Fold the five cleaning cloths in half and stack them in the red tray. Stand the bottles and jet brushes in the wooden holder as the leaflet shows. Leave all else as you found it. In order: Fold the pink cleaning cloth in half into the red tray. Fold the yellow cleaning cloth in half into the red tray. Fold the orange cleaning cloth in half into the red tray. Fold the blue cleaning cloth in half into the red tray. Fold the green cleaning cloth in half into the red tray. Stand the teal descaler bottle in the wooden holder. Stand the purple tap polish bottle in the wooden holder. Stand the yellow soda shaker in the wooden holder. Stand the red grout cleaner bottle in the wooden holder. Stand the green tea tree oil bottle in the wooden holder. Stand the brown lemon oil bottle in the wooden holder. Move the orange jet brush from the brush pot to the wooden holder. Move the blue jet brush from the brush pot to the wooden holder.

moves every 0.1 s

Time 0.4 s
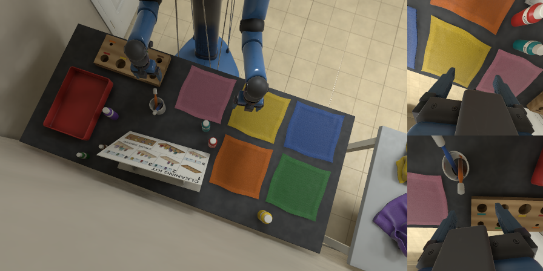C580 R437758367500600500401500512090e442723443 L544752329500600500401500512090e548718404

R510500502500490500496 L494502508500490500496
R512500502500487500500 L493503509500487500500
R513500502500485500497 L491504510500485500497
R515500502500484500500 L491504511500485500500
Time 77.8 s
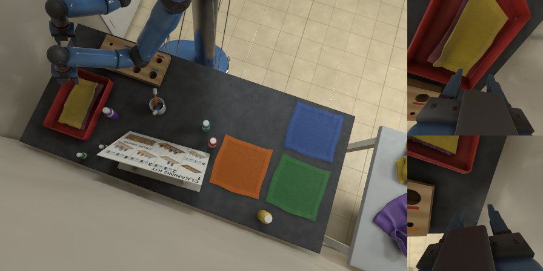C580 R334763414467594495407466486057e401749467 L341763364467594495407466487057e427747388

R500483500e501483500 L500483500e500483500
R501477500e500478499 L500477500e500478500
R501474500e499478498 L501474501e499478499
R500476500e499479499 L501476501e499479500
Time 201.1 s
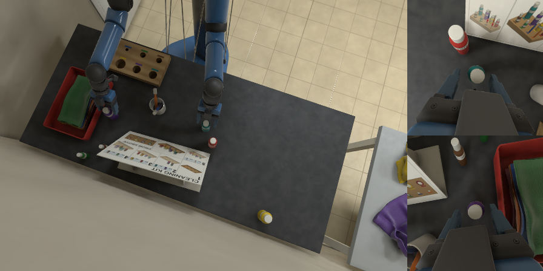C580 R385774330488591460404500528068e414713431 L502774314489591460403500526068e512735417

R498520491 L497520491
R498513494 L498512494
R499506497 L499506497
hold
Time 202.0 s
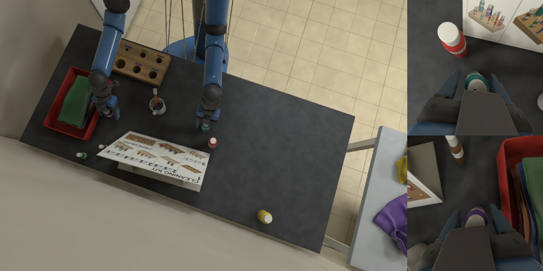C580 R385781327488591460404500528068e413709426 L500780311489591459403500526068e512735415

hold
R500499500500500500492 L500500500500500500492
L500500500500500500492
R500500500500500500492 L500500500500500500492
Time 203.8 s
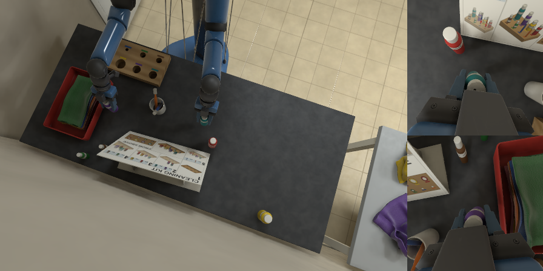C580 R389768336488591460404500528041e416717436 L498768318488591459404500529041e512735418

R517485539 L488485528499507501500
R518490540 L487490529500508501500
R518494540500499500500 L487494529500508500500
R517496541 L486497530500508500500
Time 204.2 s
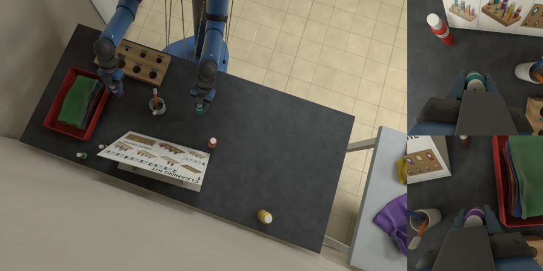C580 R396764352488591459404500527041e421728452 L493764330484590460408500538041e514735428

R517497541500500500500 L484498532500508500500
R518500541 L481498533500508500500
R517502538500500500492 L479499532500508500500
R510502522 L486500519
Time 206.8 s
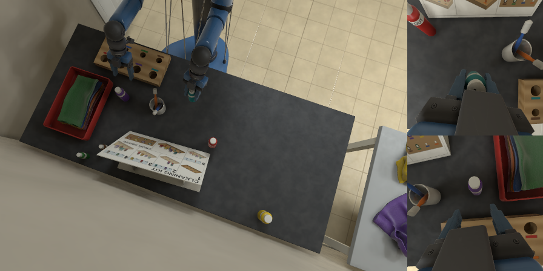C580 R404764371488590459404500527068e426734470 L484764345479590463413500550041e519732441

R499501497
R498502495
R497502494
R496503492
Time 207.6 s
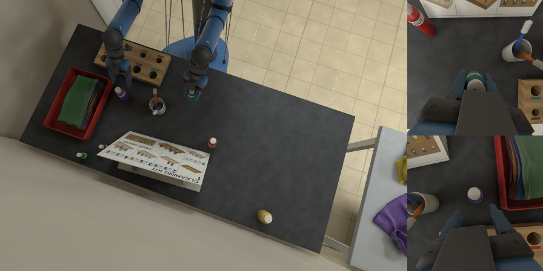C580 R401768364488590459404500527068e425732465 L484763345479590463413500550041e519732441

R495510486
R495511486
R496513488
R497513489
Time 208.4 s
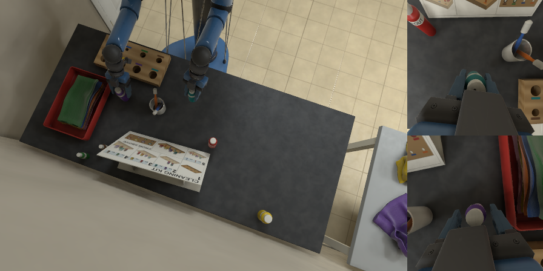C580 R398778354488591459404500527068e423729456 L484764345479590463413500550041e519732441

R499508496
R499507496
R499505497
R499503498
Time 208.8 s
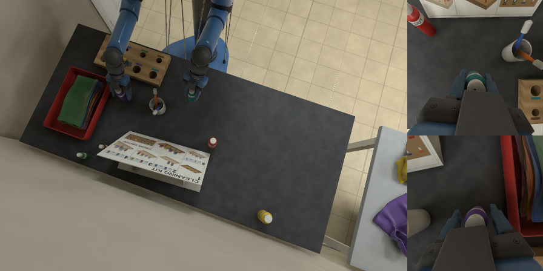C580 R397782353488590459404500527068e422729455 L484764345479590463413500550041e519732441

R500502500
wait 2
R500500500500500500460
R500500500500500500460
R500499500500500500460
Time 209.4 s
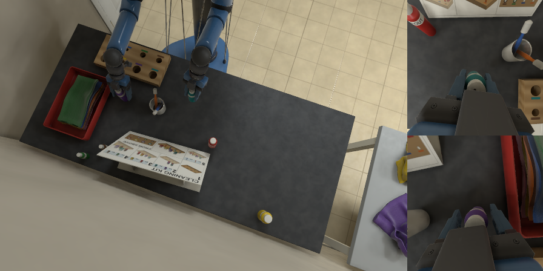C580 R397782352488590459404500527068e422729454 L484764345479590463413500550041e519732441

hold
hold
R500500500500500500460
R500500501500500500490
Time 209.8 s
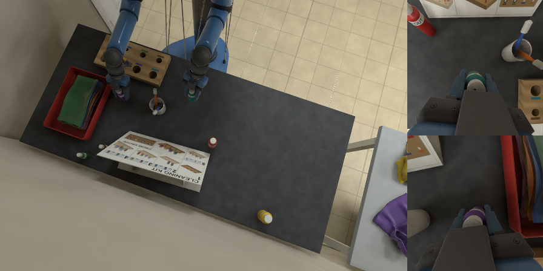C580 R397782352488590459404500527043e422729454 L484763345479590463413500550041e519732441

R500500501500500500490
R500500500500500500490
hold
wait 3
R500495501 L498500502500500500490
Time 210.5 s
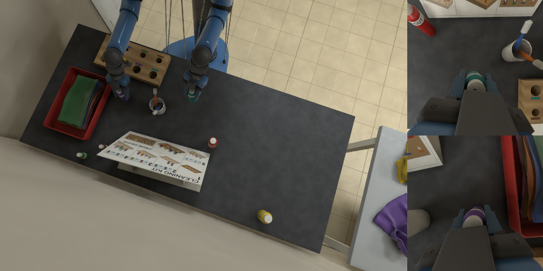C580 R397782352488590459404500527042e422729454 L484764345479590463413500550041e519732441

R500489501 L496500504500501500500
R501483502 L495499507500502500500
R502479505 L493499509500502500500
R505477511 L490500511500502500500
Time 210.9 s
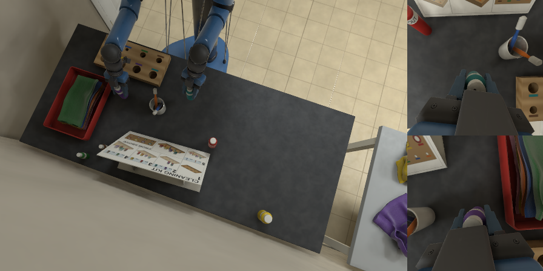C580 R398776354488590459404500527042e422729455 L482764348478590463414501552041e521732442

R507478517 L489500513500503500500
R508483521 L489500513500503501500
R509488525 L489500512500503501500
R510492527501501500500 L490500511501502500500
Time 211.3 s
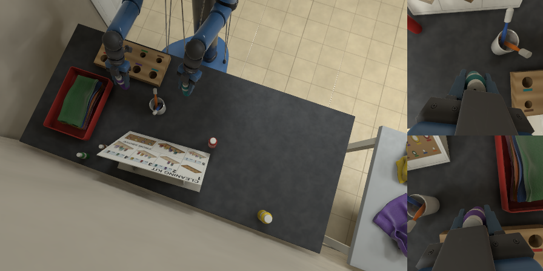C580 R402767364488590459404500528042e425732463 L476764354476590464417500556041e525731444

R511496527 L490500510501502500500
R512499527 L490501510500503500500
R511501528 L490500511500503500500
R511502528 L490500512500502500500
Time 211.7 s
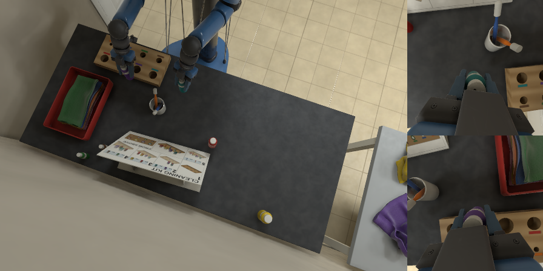C580 R407767376488591460404500528042e428734475 L472764359475591466419500559041e528730444

R511503527 L490500512500502500500
R510504522 L491500510500502500500
R508505518 L492500508500502500500
R505504513 L494500506500502500500
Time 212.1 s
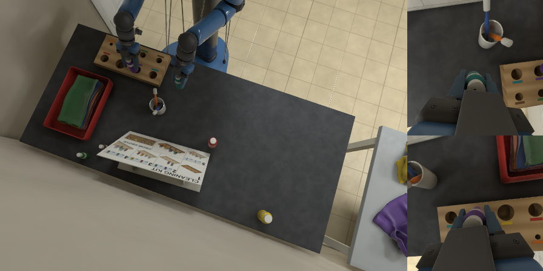C580 R411769386488591460404500528042e430735485 L468765363474591466421500561041e532730443

R504503508 L496500504
R502502504 L498500502
R501501502
hold
hold
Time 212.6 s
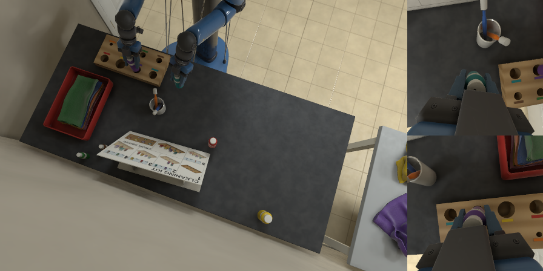C580 R412770387488591460404500528042e430735488 L467765364474591467421500562041e533730443

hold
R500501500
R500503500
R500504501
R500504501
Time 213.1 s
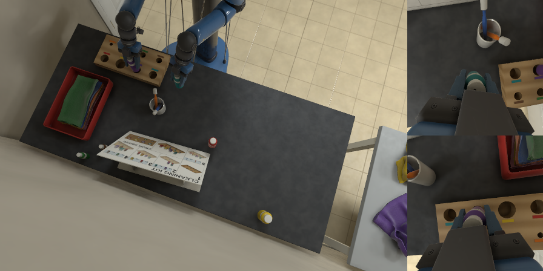C580 R412771388488591460404500528042e430735488 L467765364474591467421500562041e533730443

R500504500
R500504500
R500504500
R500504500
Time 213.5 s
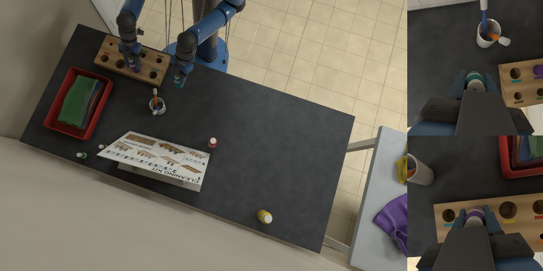C580 R412773388488591460404500528039e430735489 L467765364474591467421500562041e533730443

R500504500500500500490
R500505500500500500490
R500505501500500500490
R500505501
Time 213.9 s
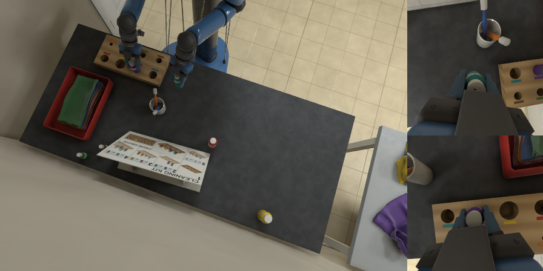C580 R412775388488591460404500528038e430735489 L467765364474591467421500562041e533730443

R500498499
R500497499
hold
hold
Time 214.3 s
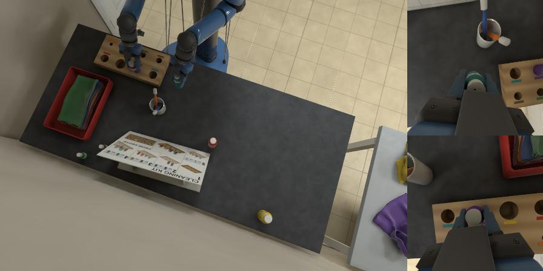C580 R412775387488591460404500528038e430735489 L467765364474591467421500562041e533730443

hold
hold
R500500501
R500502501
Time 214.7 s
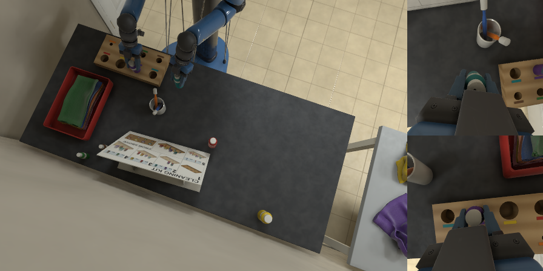C580 R412775387488591460404500528038e430735489 L467765364474591467421500562041e533730443

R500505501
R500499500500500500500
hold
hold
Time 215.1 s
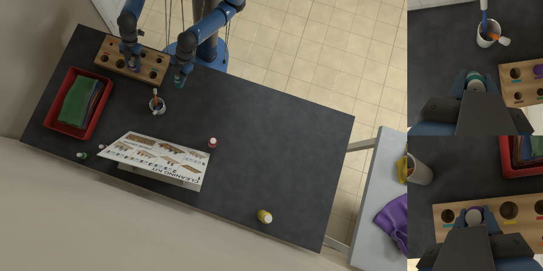C580 R412775387488591459404500528038e430735489 L467765364474591467421500562041e533730443

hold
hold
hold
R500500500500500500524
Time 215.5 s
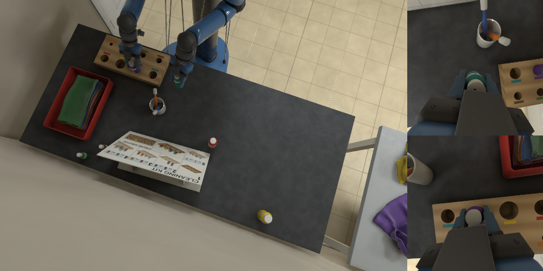C580 R412775387488591459404500528038e430735489 L467765364474591467421500562041e533730443

hold
hold
hold
hold
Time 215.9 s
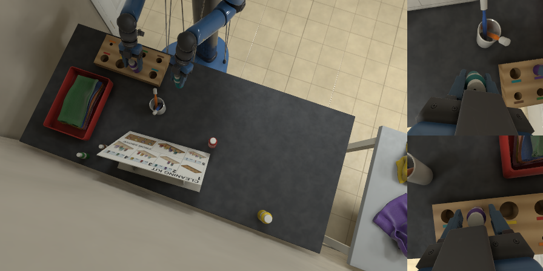C580 R412775387488591460404500528062e430735489 L467765364474591467421500562041e533730443

hold
hold
R501497502
R501493503 L499499501
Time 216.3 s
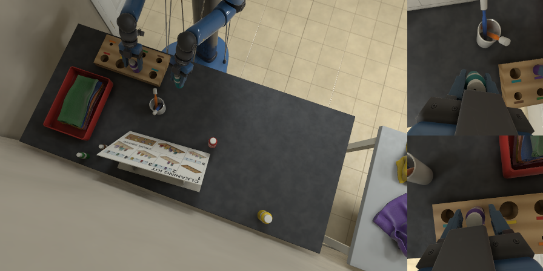C580 R412774388488591460404500528062e430735489 L467765364474591467421500562041e533730443

R501488505 L497499502
R501484507 L495500502
R500479507 L492500504
R498476506 L488500505
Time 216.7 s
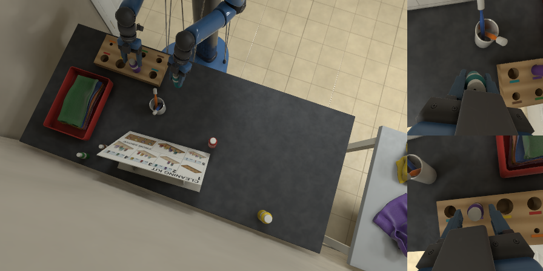C580 R413767390488591459404500528062e430735490 L465765365474591466421500562041e534730441

R496475504501499500500 L484500507
R493475502 L480501510
R490477498502498499500 L478502512
R488481496 L476502512
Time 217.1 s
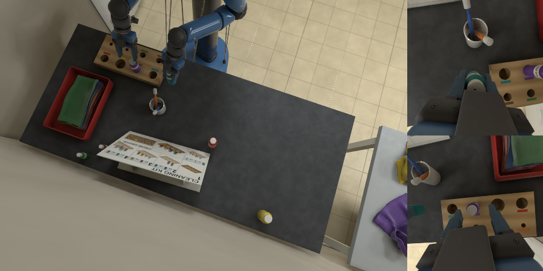C580 R410756391489591461404500526062e430735486 L457766369474591466421501561041e534731435

R485485495501499500500 L476502512
R482487494502498500503 L476502512
R479489493502498499500 L476502511
R477491493502499499504 L476502510
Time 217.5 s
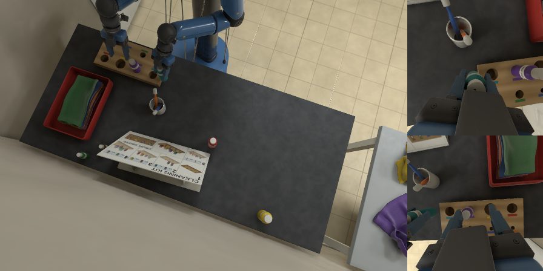C580 R402750389491592463403500524062e427735478 L446767374474591466421501561041e531733427

R475493493502499500500 L477503510
R475495494502498500505 L478503509
R477497495502499500500 L481502508
R481497495502499500500 L485502506
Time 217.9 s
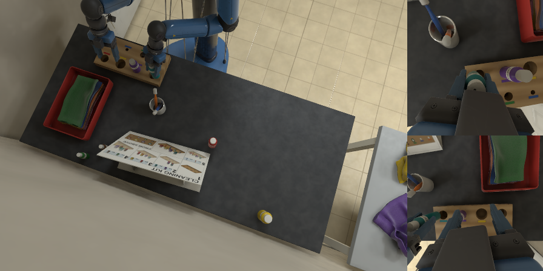C580 R391748386493594465402500522068e422733470 L436768378474591466421501561041e525734423

R485498496 L489502505
R489499498 L492500503
R494499499 L496500502
hold
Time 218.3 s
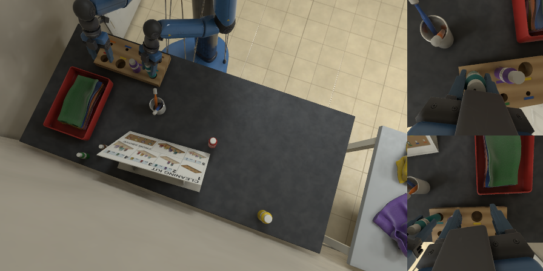C580 R386748385493594466402500521068e420732467 L432769380474591467421500562041e522735421

hold
L500499500
L500500500
L500503500
L500504500
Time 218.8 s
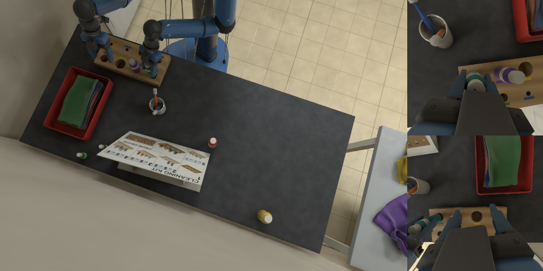C580 R386748385493594466402500521068e420732467 L432770380474591467421500562041e522735421

L500504501
L500504501
L500504500
L500504500
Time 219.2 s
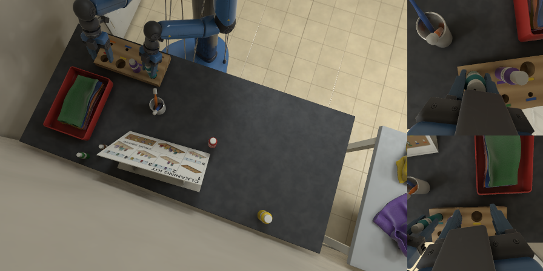C580 R386748385493594466402500521068e420732467 L432772380474591467421500562041e523735421

L500504500
L500504500
L500504501
L500504501
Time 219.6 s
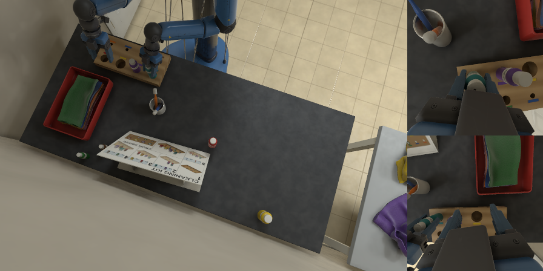C580 R386748385493594466402500521068e420733467 L432774380474591467421500562041e523735422

L500504500
L500504500
L501504500
L501504500
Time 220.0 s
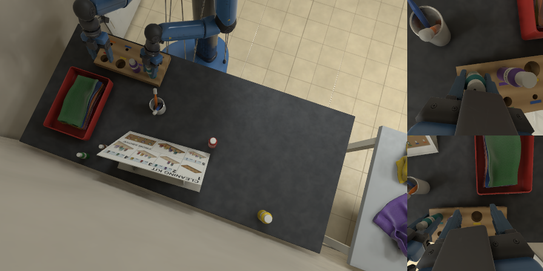C580 R386748385493594466402500521068e420732467 L432776380474591467421500562041e523735422

L500504500
L500504500
L500504500
L500504501
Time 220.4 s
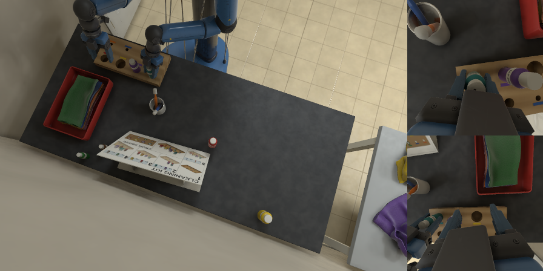C580 R386748385493594466402500521068e420732467 L432778380474591467421500562041e524735422

L500504501
L500504500
L500504500
L500499500
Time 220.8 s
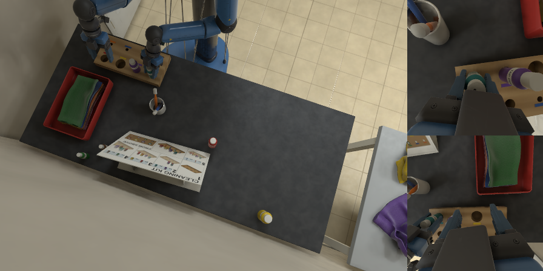C580 R386748385493594466402500521068e420732467 L432779380474590466421500562041e524735422

hold
hold
L500500500
hold
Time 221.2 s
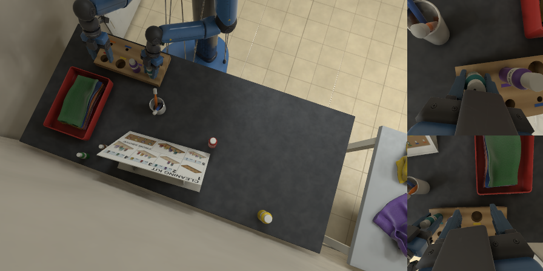C580 R386748385493594466402500521068e420733467 L432779380474591467421500562041e524735422

hold
L500499500500500500521
L500500500
hold
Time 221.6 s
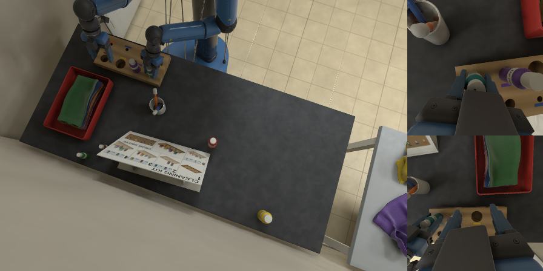C580 R386748385493594466402500521068e420732467 L432779380474591466421500562046e524735422

hold
hold
L502495502
L503489504
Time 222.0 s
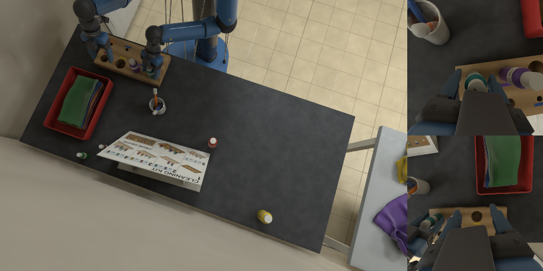C580 R386748385493594466402500521068e420732467 L432778380474591466421500562062e524735422

L505481505
L507474505
L509467502501498500500
L510462498501495499500
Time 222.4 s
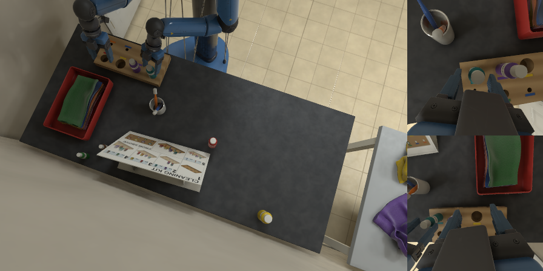C580 R386748385493594466402500521068e420732467 L435769382474591467421500561062e525734422

L512464489501493499500
L516470479502493499503
L521478472502494499500
L525486469501494499504
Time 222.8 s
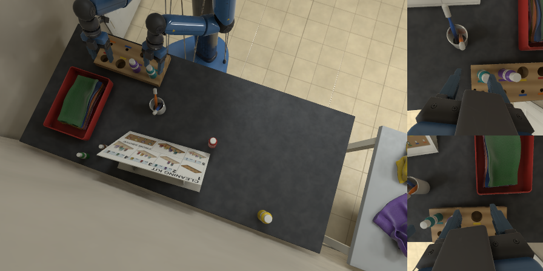C580 R386748385493594466402500521068e420733467 L442754374479592467415499553065e521735422

L528491467500493499500
L529493467501491499500
L529494467501490500500
L529496468500490499504
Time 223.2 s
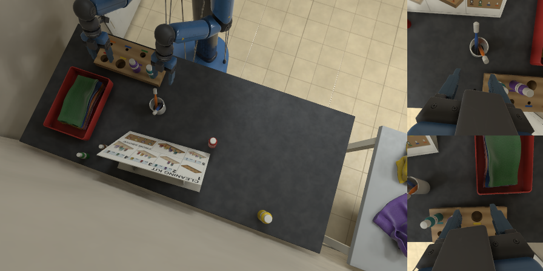C580 R386748385493594466402500521068e420732467 L453750361483593466410499543066e518735423

L530497468500490499500
L529497467501490499500
L529497467501490499500
L530498468501491499503
